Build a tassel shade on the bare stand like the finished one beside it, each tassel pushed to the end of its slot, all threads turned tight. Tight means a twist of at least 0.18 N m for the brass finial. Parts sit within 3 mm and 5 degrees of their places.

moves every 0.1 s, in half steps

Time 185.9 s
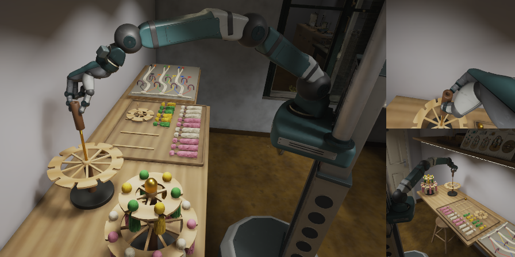C531 R425580412486586451406504534009t515530624i515563626m507545563e546529454

hold
R502492500500500498500
R502486500
hold
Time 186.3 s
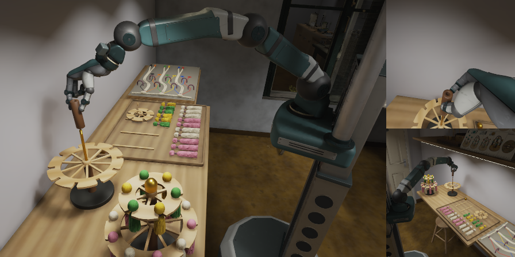C531 R425578412487586451406505534009t515530624i515563626m507545563e546530454

hold
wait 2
R502500500500498504500t502513496
R504502500502496506500
R504506500502496508500
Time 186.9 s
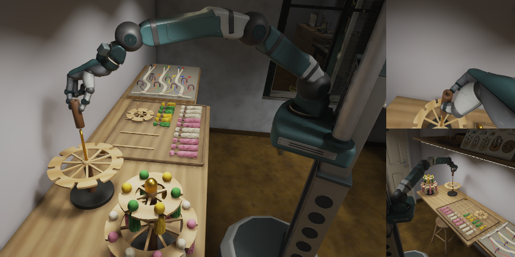C531 R425578412486586452406503533009t515530624i515563626m507545563e546528454

R502510500502496506500
R500512500
R500510500
R500510500
